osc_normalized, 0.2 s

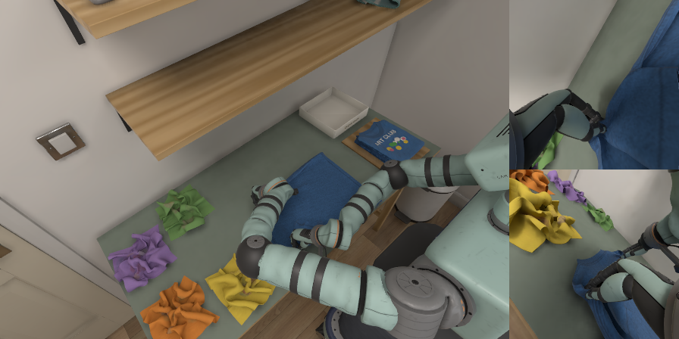R 380 200 802, -2 10 -99, 98 20 0, 0, tips 11 39 104, 19 46 106, 4 49 104. L 600 189 801, 1 17 -99, -100 6 0, 0, tips 14 -31 104, 18 -41 105, 3 -38 105. Base. Camera 127 509 1720, 52 -35 -78, -63 -78 -7

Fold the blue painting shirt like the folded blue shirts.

[-0.003, -0.001, 0.000, 0.000, 0.000, 0.000, 1.00, -0.001, -0.019, 0.016, 0.001, 0.013, 0.010, 0.000, 0.009, 0.004, 0.004, -0.001, 0.000, 0.000, 0.000, 0.000, 1.00, -0.003, 0.015, 0.015, 0.005, -0.014, 0.012, -0.003, -0.011, 0.008, 0.000, 0.000, 0.000]
